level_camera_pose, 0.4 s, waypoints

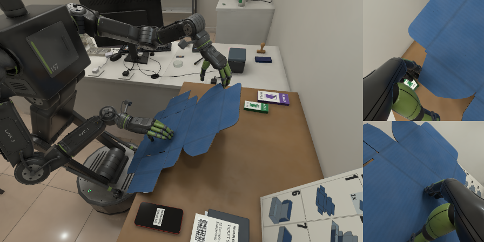R -118 580 477, 56 81 -14, 79 -58 -19, 96, tips 16 -12 123, 21 105 125, 4 106 125, -13 107 122, -28 104 102. L 106 426 630, -2 100 1, -82 -2 58, 84, tips 15 3 125, 21 -96 125, 4 -96 125, -12 -96 122, -28 -97 106. Base. Camera 609, -4 72 69, 100 6 0
R470645369556581486579442481096t500500500i500500500m500500500r500500500l500500500 L527607407498600501418498558084t500500500i500500500m500500500r500500500l500500500 B500500500

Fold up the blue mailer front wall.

R471645369553584487582446480096t499500500i500501500 L514598411498600501419498558083i501502500
